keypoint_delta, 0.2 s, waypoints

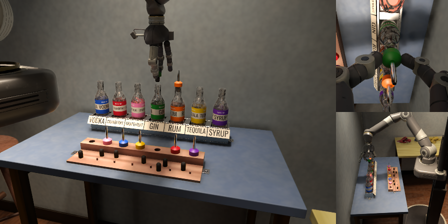R -40 139 940, 1 100 5, 23 -5 97, 27, tips 0 -26 175, 30 95 176, 0 24 178, -30 96 176. Camera 406, 0 31 95, 100 -1 0

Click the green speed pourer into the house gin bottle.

R500500499503499516497501487t500509497i500501499m500484494r500500500
